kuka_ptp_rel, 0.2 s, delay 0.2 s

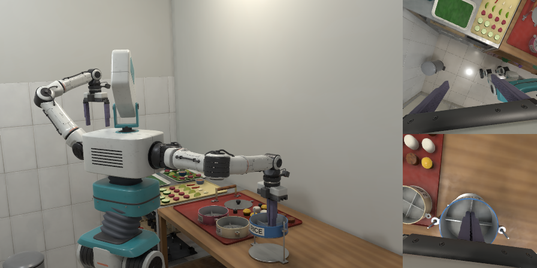R joints 81 121 -89 107 -88 82 16, 191 -610 938, 0 0 -100, -50 -87 0, 2. L joints 13 139 11 96 142 -105 12, 299 395 1286, 0 0 -100, 0 -100 0, 128. Torso joints 391. Base. Camera -1226 -1109 1568, 86 49 -17, 49 -87 -3

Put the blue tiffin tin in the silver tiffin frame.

R: PTP_REL {A1 -0.25, A2 -1.58, A3 -4.96, A4 -1.19, A5 -1.19, A6 -5.08, A7 0.40}
R: GRIP(0.4)
